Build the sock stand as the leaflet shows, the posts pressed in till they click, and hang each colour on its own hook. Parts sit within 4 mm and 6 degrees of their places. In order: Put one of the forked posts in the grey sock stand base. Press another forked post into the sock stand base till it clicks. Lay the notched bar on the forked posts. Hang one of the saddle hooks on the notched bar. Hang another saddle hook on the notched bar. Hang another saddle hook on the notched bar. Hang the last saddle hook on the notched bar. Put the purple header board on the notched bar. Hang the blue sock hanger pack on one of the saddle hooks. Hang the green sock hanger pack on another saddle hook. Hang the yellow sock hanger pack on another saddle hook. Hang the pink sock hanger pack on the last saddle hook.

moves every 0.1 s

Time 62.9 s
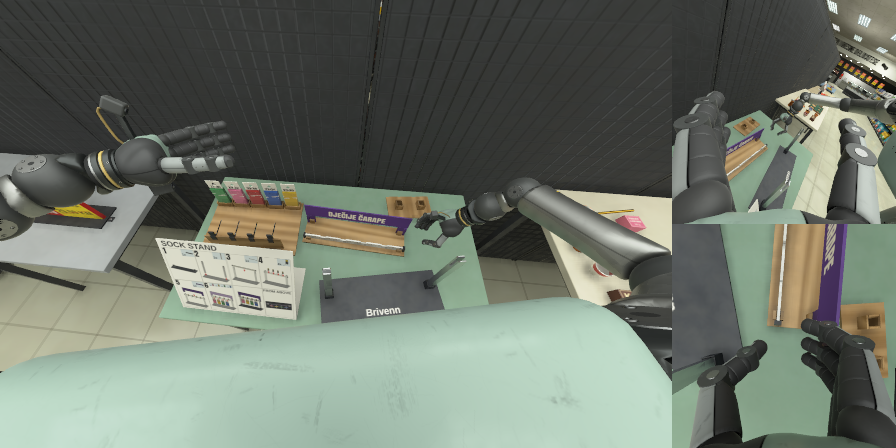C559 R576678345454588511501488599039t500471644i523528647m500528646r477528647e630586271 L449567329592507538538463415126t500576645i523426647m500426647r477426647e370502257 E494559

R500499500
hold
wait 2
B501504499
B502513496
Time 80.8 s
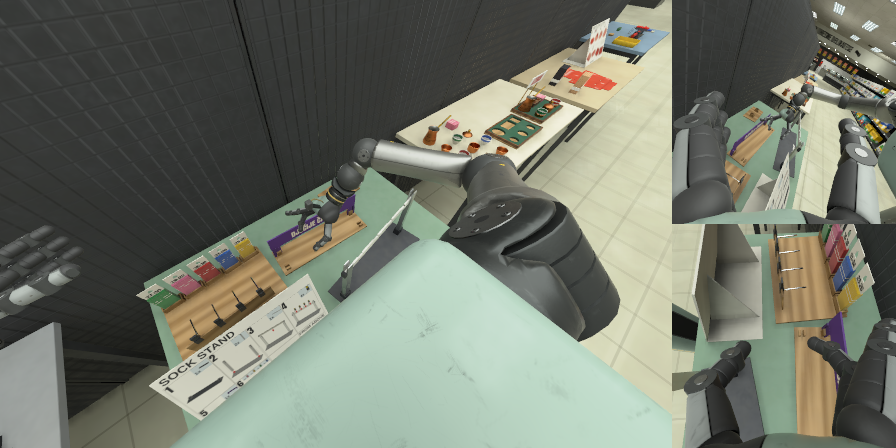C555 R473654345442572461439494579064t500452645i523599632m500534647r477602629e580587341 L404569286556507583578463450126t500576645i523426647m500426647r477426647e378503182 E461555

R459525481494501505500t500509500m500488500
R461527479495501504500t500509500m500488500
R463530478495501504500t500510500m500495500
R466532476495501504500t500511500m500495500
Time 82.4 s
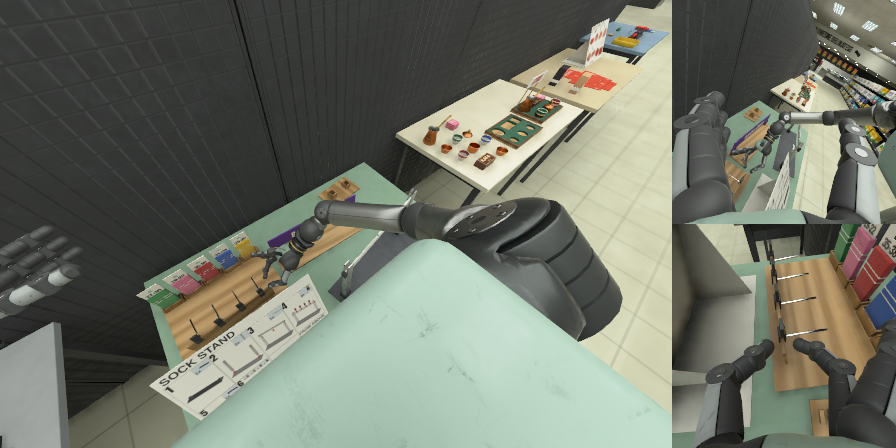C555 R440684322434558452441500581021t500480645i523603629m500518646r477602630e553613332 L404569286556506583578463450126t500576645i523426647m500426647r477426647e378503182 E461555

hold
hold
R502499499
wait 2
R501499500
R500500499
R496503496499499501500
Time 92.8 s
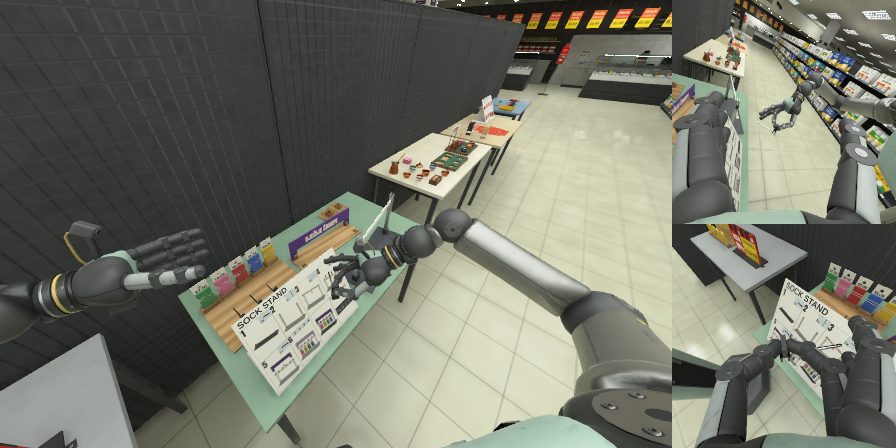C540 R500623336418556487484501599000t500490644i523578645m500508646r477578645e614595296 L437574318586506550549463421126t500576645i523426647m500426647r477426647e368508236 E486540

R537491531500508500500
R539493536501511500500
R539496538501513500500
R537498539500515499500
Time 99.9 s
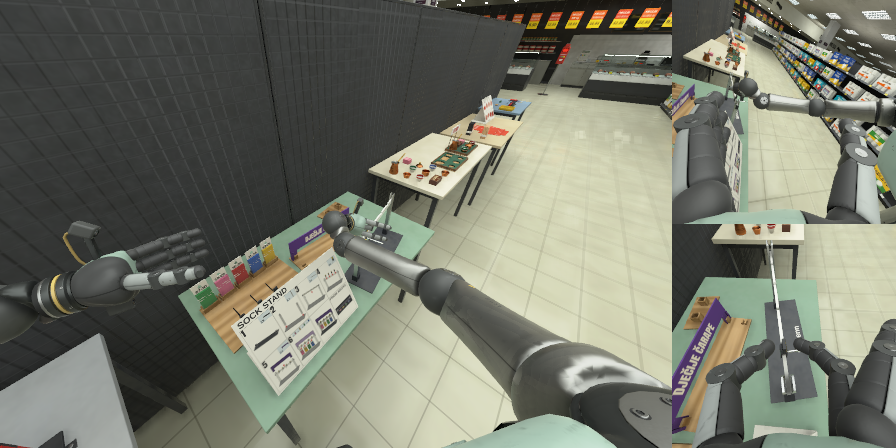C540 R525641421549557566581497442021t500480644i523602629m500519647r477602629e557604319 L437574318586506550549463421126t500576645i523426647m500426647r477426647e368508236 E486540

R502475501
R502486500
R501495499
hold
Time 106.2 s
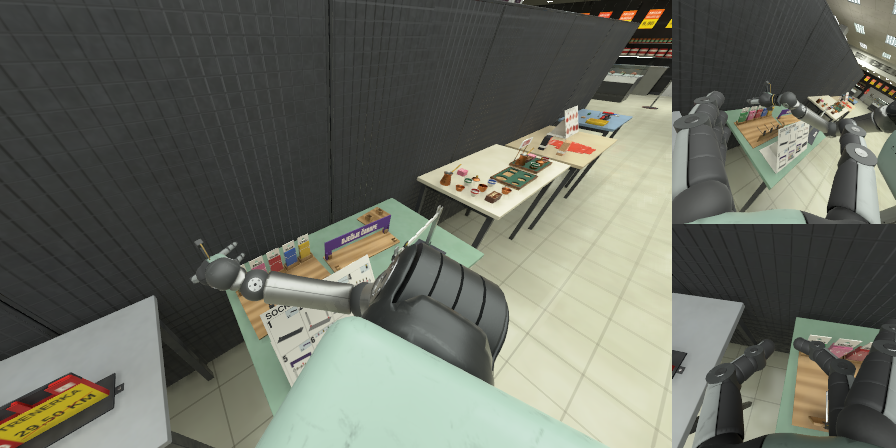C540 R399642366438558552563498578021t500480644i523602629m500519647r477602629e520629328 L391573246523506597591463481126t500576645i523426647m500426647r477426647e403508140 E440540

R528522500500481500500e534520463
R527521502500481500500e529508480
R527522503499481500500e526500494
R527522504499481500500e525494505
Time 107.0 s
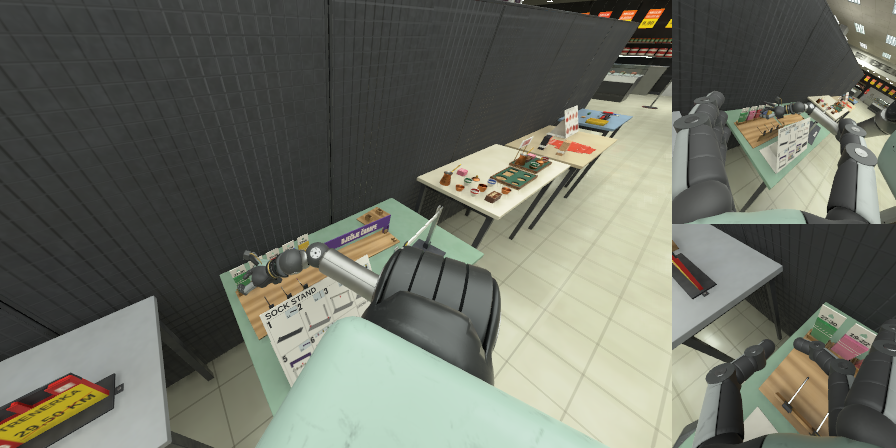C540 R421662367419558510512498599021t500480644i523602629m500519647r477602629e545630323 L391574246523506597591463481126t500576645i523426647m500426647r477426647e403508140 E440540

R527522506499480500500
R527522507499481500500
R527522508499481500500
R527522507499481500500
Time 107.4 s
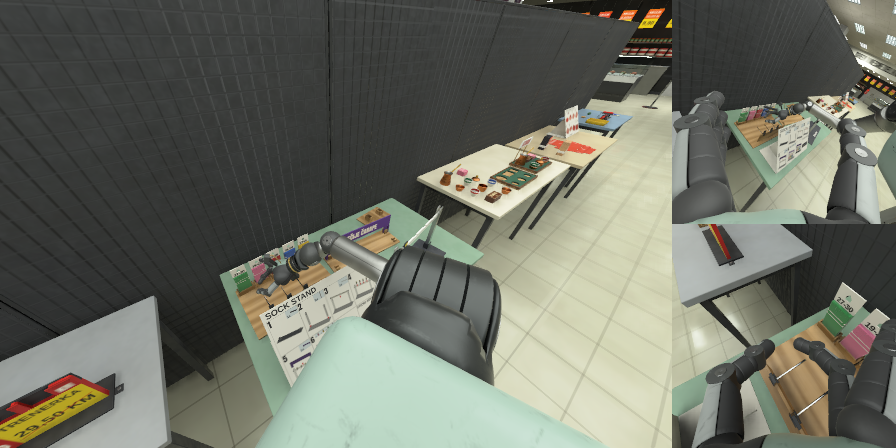C540 R433672370420558486482499598021t500480644i523602629m500519647r477602629e548622332 L391574247523507597591463481126t500576645i523426647m500426647r477426647e403508140 E440540

R528523507500481500500
R528524507500481500500
R526525506499482500500
R519525504499483499500
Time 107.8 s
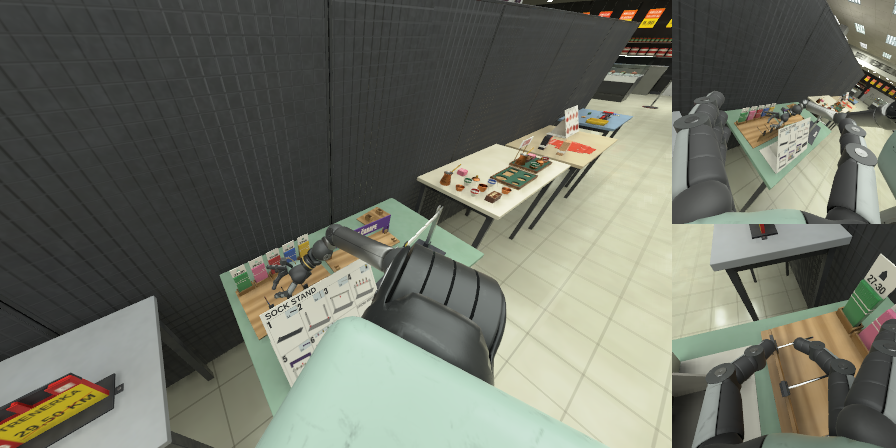C540 R444683372426557464456500590021t500480644i523602629m500519647r477602629e542614344 L391573246523507597591463481126t500576645i523426647m500426647r477426647e403508140 E440540

R512522501500485499500
R507512500501491500500e472487517
R504504499e490492508
R503501499500499499500e496496503
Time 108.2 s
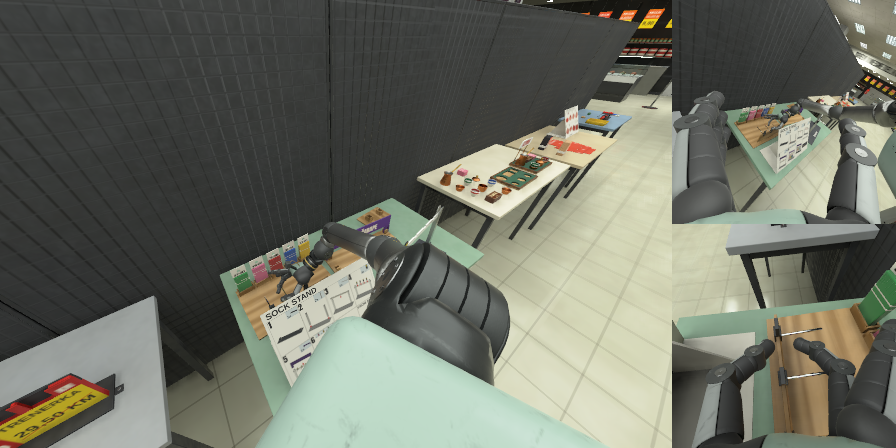C540 R447689372431557456446500584021t500480644i523602629m500519647r477602629e532609350 L391574246523507597591463481126t500576645i523426647m500426647r477426647e403508140 E440540

Re495498502
hold
hold
hold
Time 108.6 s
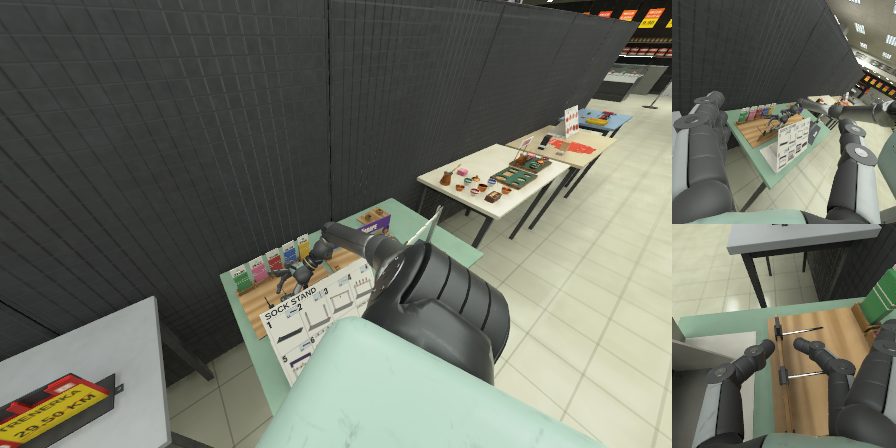C540 R446688372432557455445500584021t500480644i523602629m500519647r477602629e531608351 L391574246523507597591463481126t500576645i523426647m500426647r477426647e403508140 E440540

hold
R500498498
R500499497
hold
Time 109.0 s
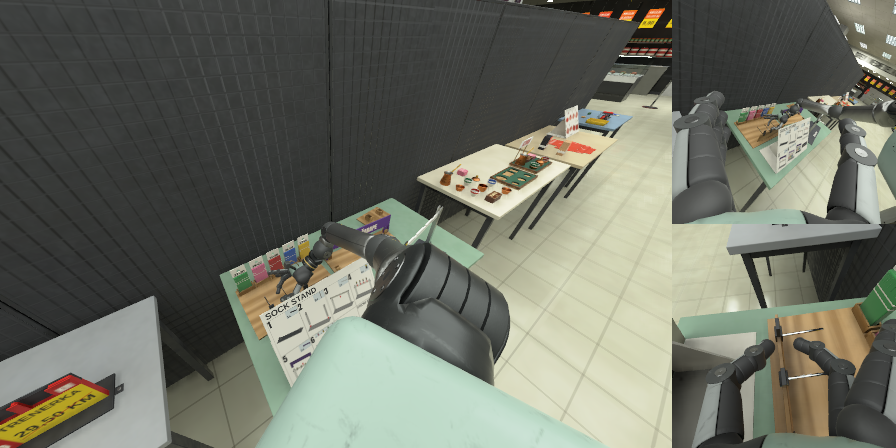C540 R446689372432557455445501584021t500480644i523602629m500519647r477602629e531608351 L391574246523507597591463481126t500576645i523426647m500426647r477426647e403508140 E440540

hold
hold
R496502493500499501500
R492506486499498501500
R489509484
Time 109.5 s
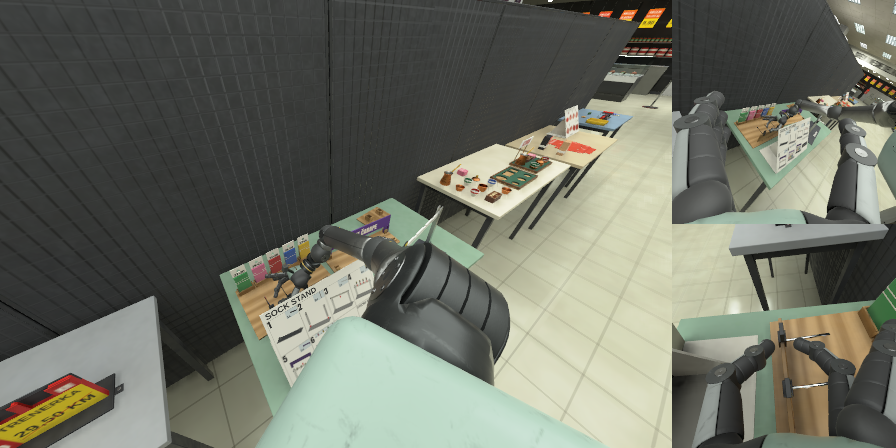C540 R444691368432556453444501583021t500480644i523602629m500519647r477602629e529610350 L391574246523507597591463481126t500576645i523426647m500426647r477426647e403508140 E440540

R488510486
R489510488
R491508490
R495504494
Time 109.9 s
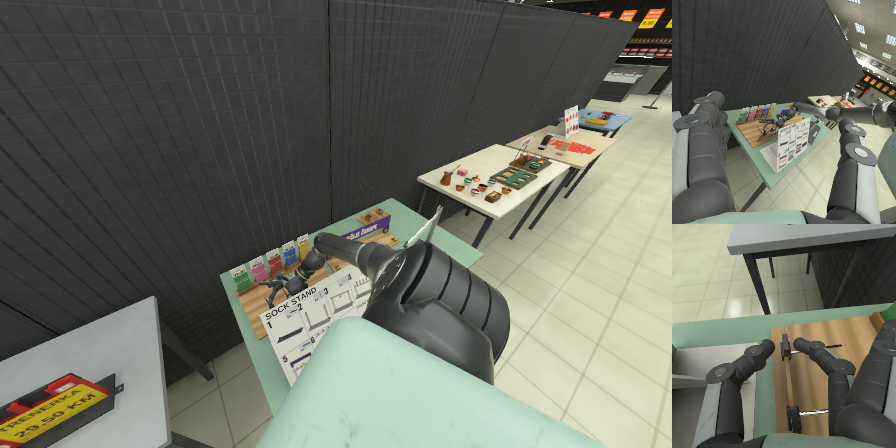C540 R439695363432556453444501583021t500480644i523602629m500519647r477602629e526612348 L391574246523507597591463481126t500576645i523426647m500426647r477426647e403508140 E440540

R498501498
hold
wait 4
R502499499
hold
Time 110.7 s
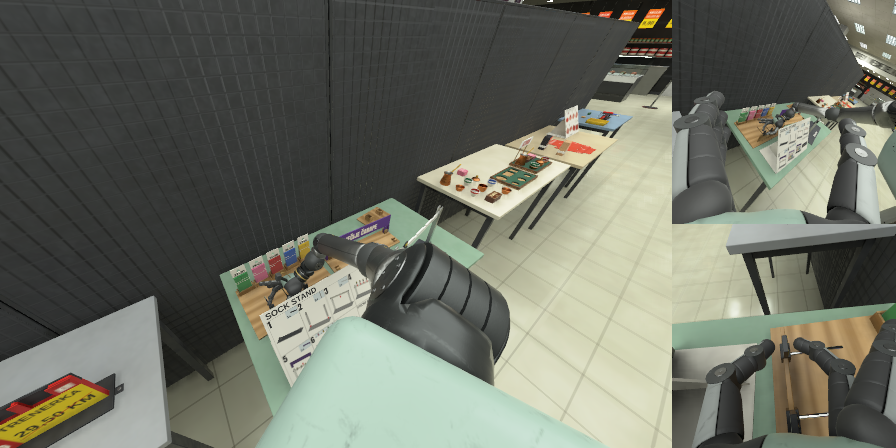C540 R439695363432556453444501583021t500480644i523602629m500519647r477602629e526613348 L391574246523507597591463481126t500576645i523426647m500426647r477426647e403508140 E440540

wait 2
Rt500502501m500496500
Rt500504501m500494500
hold
Rt500505500m500494500
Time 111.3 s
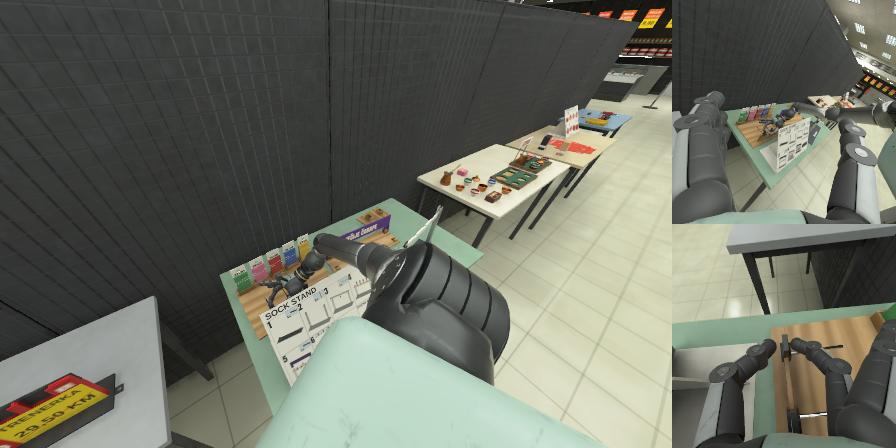C540 R439695363432556453444501583014t500483645i523602629m500514647r477602629e526613348 L391574246523507597591463481126t500576645i523426647m500426647r477426647e403508140 E440540

Rt500506500m500494500
Rt500506500m500494500
Rt500506500m500494500
Rt500506500m500494500
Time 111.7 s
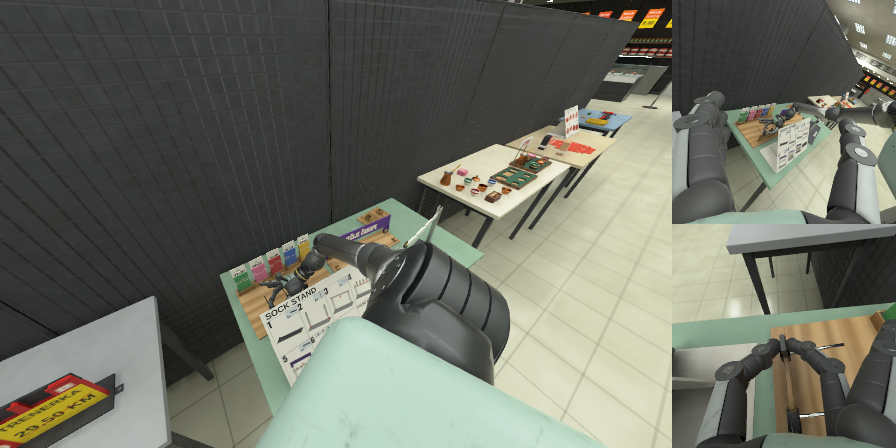C540 R439695363432556453444501583004t500488645i523602629m500509648r477602629e526613348 L391574246523507597591463481126t500576645i523426647m500426647r477426647e403508140 E440540

R501495499t500503498m500494497
R500488499t500507496i500498502m500487493r500496504
R500483499t500511494i500494505m500480489r500494505
R501480498t500513494i500492506m500480489
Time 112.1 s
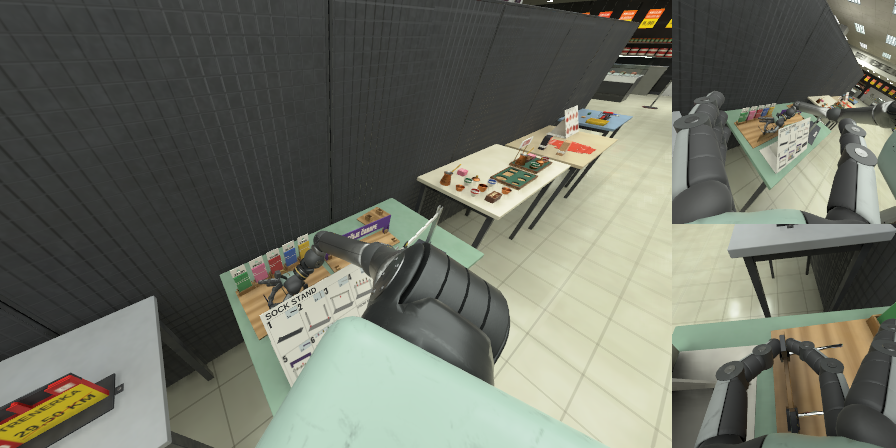C540 R439691364432557453444501583001t500489645i523601631m500508647r477600632e529612348 L391574246523507597591463481126t500576645i523426647m500426647r477426647e403508140 E440540

R501483498i500493506r500494505
R501491499i500494505r500494505
Ri500493504r500493505
Rr500494505
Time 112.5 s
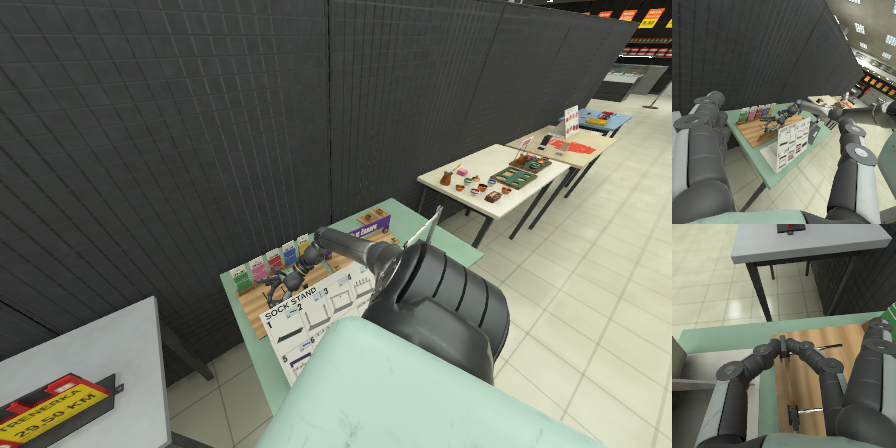C540 R439687364432557454444501583000t500489645i523592638m500507647r477593637e532612348 L391574246523507597591463481126t500576645i523426647m500426647r477426647e403508140 E440540

hold
Rr500495503
R502496499
R503484499500501500500
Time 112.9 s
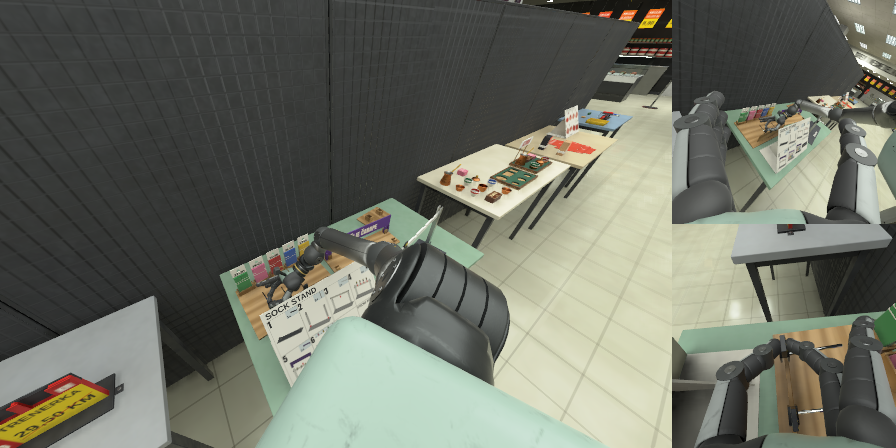C540 R439687364432556453444501583000t500489645i523584643m500507647r477587641e532612348 L391574246523507597591463481126t500576645i523426647m500426647r477426647e403508140 E440540

R505471500500503500500r500497502
R510460503500505500500
R518453506500507500500
R526453509500508501500
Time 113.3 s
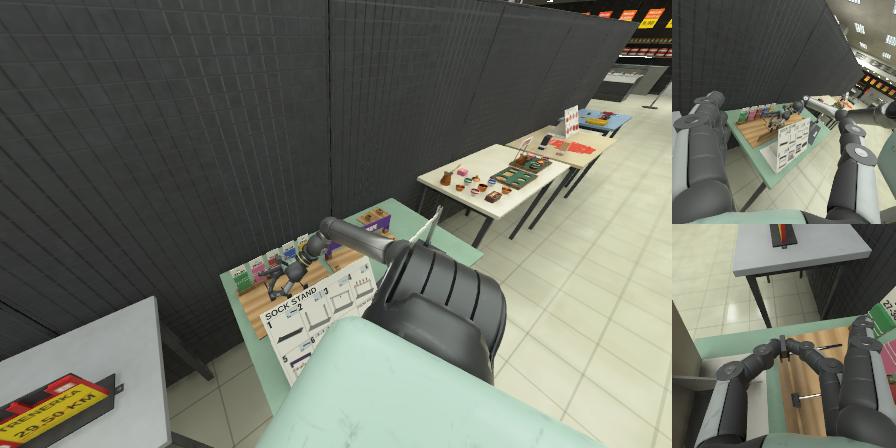C540 R443671365429557459450501587000t500489645i523584643m500507647r477584643e547609346 L391574246523507597591463481126t500576645i523426647m500426647r477426647e403508140 E440540

R532457512500509501500r500501499
R537463514499511500500
R541467515499513500500
R543471516500514501500r500498501
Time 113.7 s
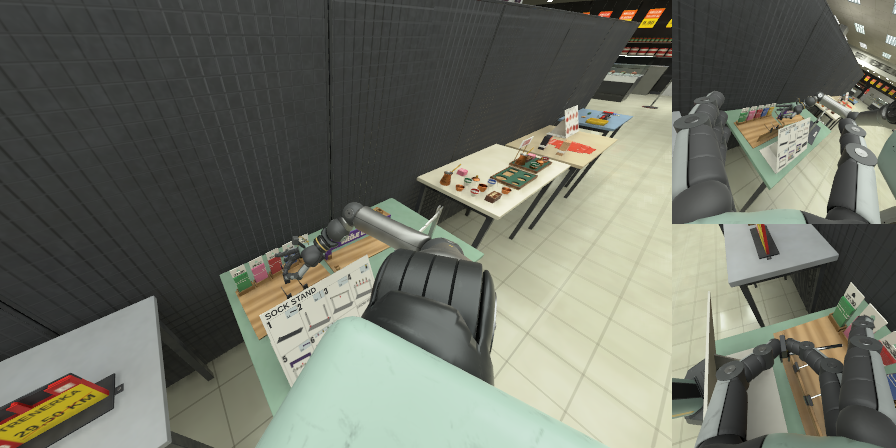C540 R459654372423557471466501594000t500489645i523584643m500507647r477585642e566604341 L391574246523507597591463481126t500576645i523426647m500426647r477426647e403508140 E440540

R544474517500516501500
R546478518500518500500
R546481517500518500500
R544484517500519500500
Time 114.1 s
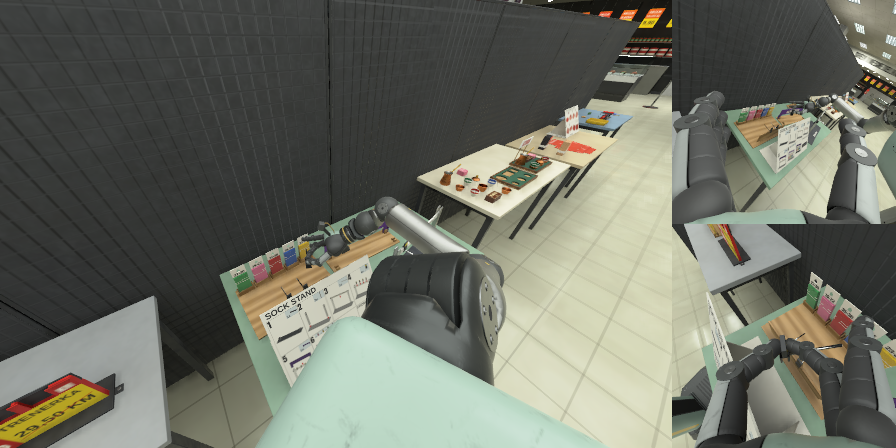C540 R479645380419557492491501600000t500489645i523584643m500507647r477583643e580604327 L391574247523507597591463481126t500576645i523426647m500426647r477426647e402508140 E440540

R541486516500519499500
R539489515501519499500
R538491514501519500500
R536492513500519500500
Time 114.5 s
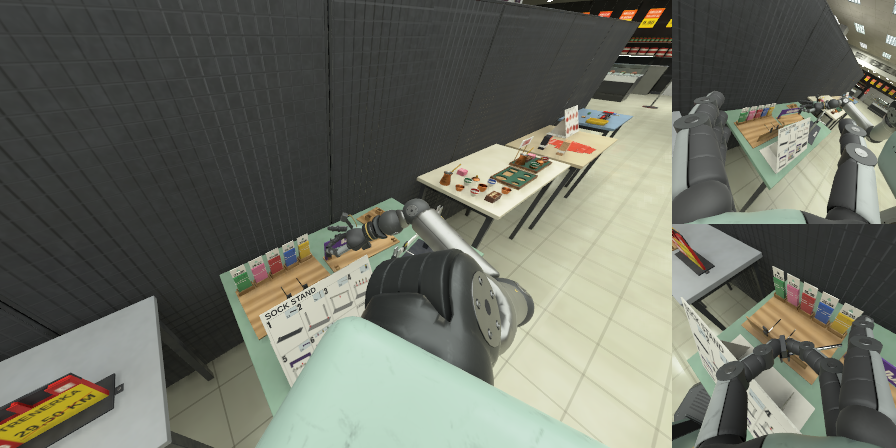C540 R496640388420558516520500598000t500489645i523584643m500507647r477583643e587607312 L391574247523507597591463481126t500576645i523426647m500426647r477426647e402508140 E440540

R535492513500519500500
R534494513501519499500
R531495512501519499500
R531495512500519499500
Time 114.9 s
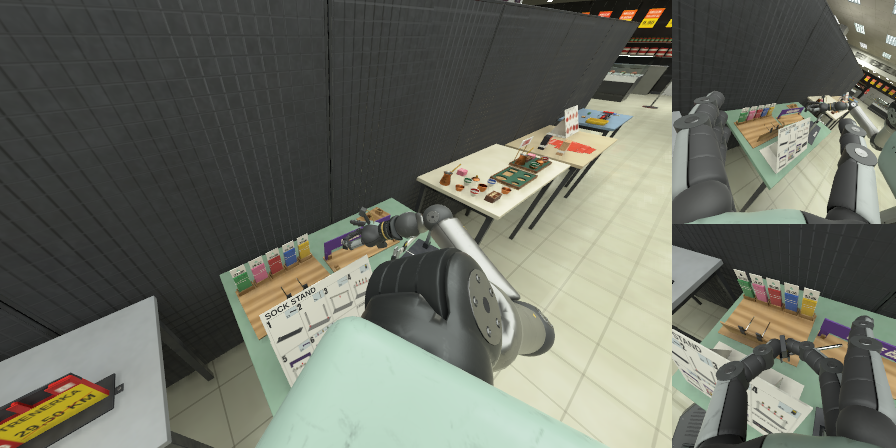C540 R511638394429559539547499588000t500489645i523584643m500507647r477583643e589610300 L391574247523507597591463481126t500576645i523426647m500426647r477426647e402508140 E440540

R530496511500519500500
R529497511501519500500
R528497510501519499500
R528497510501519499500
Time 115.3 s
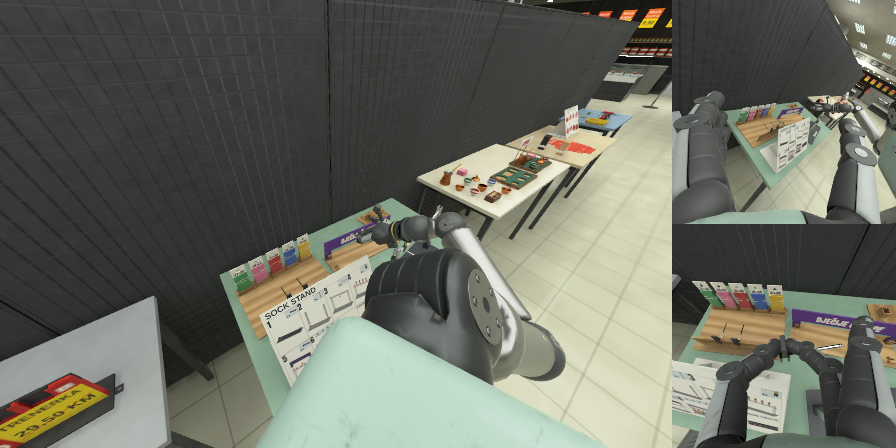C540 R524636400443559557570499571000t500489645i523584643m500507647r477583643e588613292 L391574247523507597591463481126t500576645i523426647m500426647r477426647e402508140 E440540

R528498511500519500500
R527498511500519500500
R527499511501520499500
R526500510501519499500
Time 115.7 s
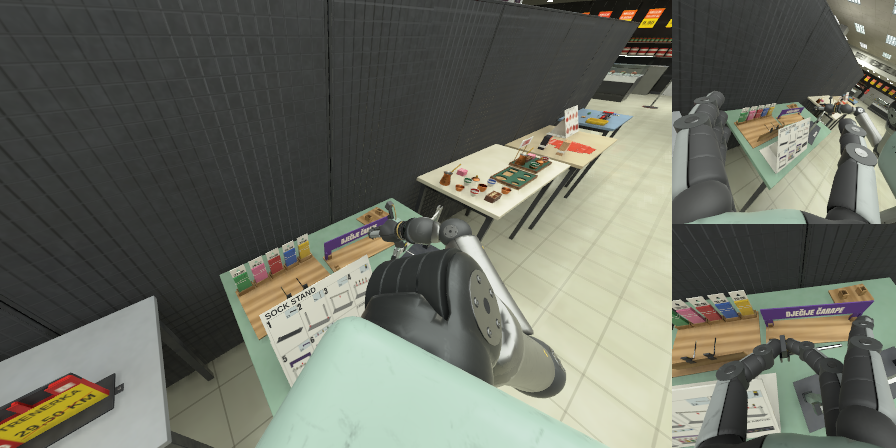C540 R536636405463559572588498548000t500489645i523584643m500507647r477583643e586616287 L391574247523507597591463481126t500576645i523426647m500426647r477426647e402508140 E440540

R525500509500519499500
R525499510500519499500
R524500510501519499500
R525501510501520499500
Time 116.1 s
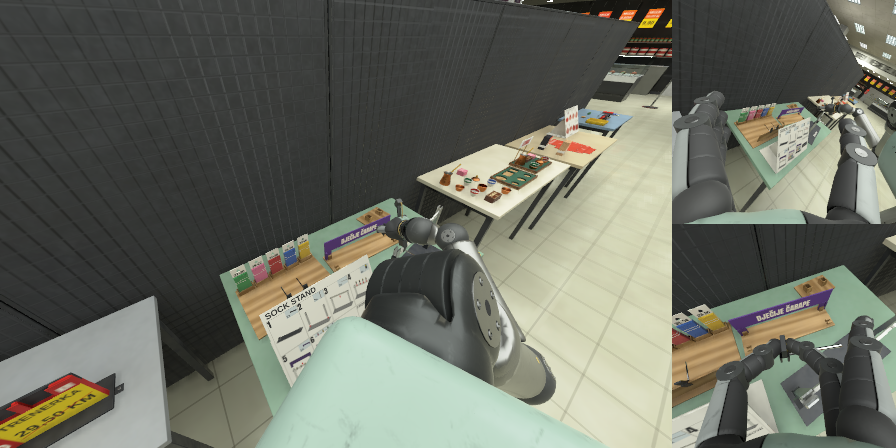C540 R548636410485559579598497521000t500489645i523584643m500507647r477583643e582620286 L391574247523507597591463481126t500576645i523426647m500426647r477426647e402508141 E440540

R525502510500519500500
R524501511500519500500
R523502511501519499500e493505505
R523502510501519499500e498501506
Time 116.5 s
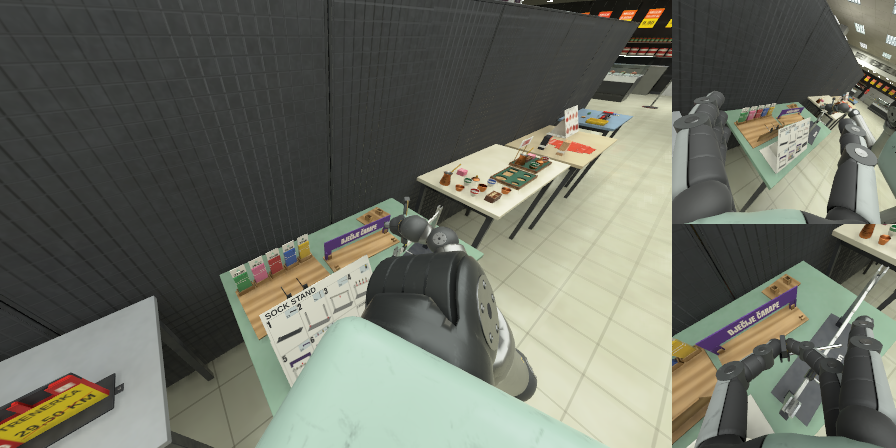C540 R558637415508559580600496492000t500489645i523584643m500507647r477583643e578623288 L391574247523507597591463481126t500576645i523426647m500426647r477426647e402508140 E440540

R524503510500519499500
R523503510500519499500
R523504510501520499500e512487517
R522505509501520499500e515482521
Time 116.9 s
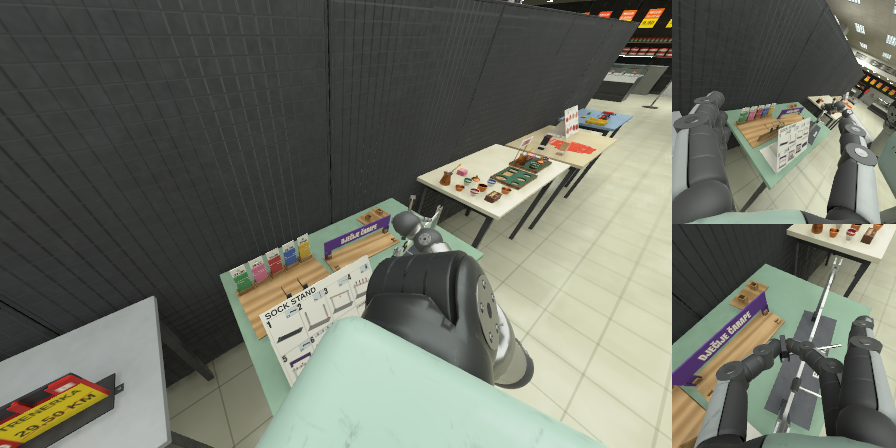C540 R569639419532559575593496464000t500489645i523584643m500507647r477583643e580621293 L391574247523507597591463481126t500576645i523426647m500426647r477426647e402508140 E440540

R522506509501519499500e516478527
R520507509501519499500e513478531
R518508508501519499500e507481534
R514511507500519499500e502483535
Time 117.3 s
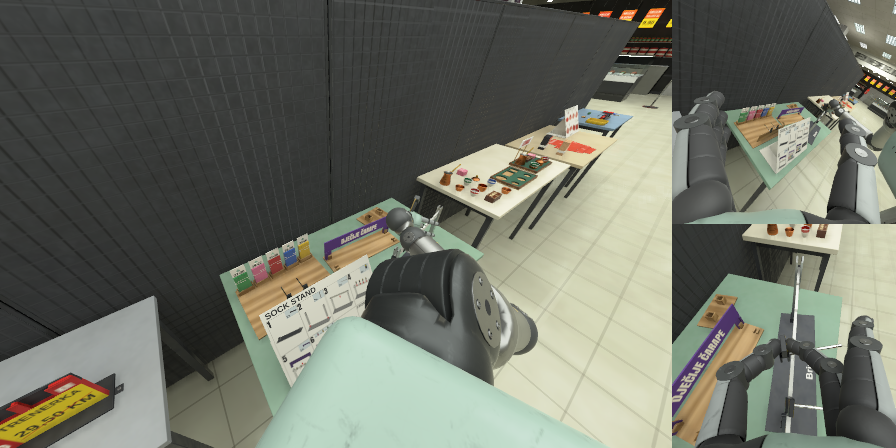C540 R578643423552558563579495439000t500489645i523584643m500507647r477583643e585613306 L391573247523507597591463481126t500576645i523426647m500426647r477426647e402508140 E440540

R510511505500517499500e498485534
R506506502501511499500e496491522
R503502499501505500500e498497509
hold
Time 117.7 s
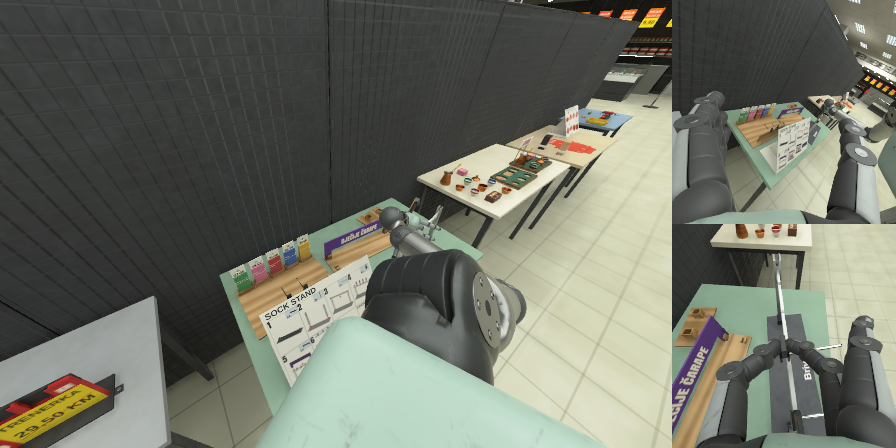C540 R581647424563557553567495426000t500489645i523584643m500507647r477583643e584609314 L391574247523507597591463481126t500576645i523426647m500426647r477426647e402508140 E440540

hold
R500498499500500500500
hold
R501500499
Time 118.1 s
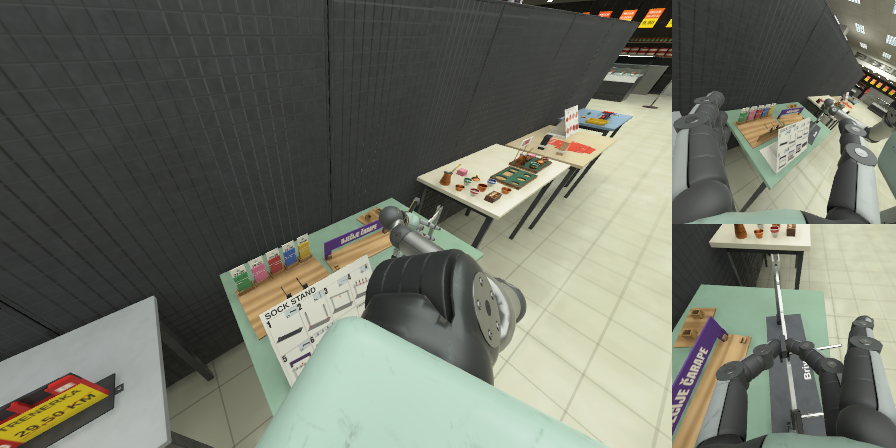C540 R580646425563557553567495426000t500489645i523584643m500507647r477583643e584608315 L391573247523507597591463481126t500576645i523426647m500426647r477426647e402508140 E440540

R504504497501501501500
R507507495503502502500
R506511496e497505496
R503513498e495505499
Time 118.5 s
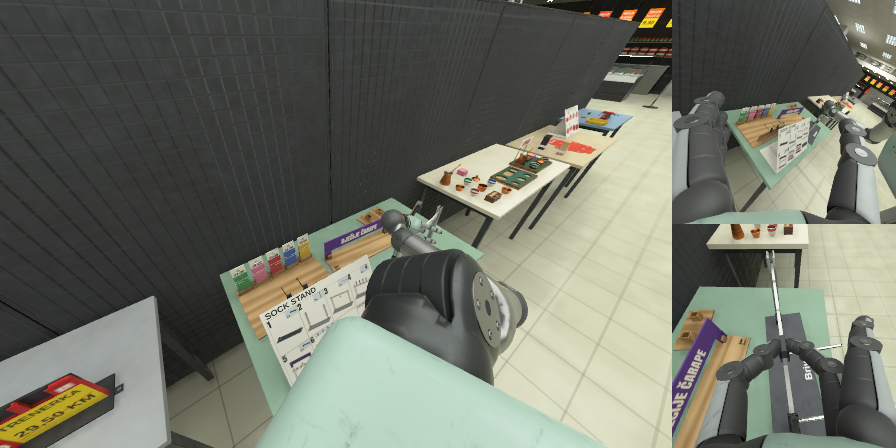C540 R582650423563557553566498425000t500489645i523584643m500507647r477583643e584610313 L391574247523507597591463481126t500576645i523426647m500426647r477426647e402508140 E440540

R500514499e496504501
R499513500e497504501
R500512500e496504501
R501511499e495505500
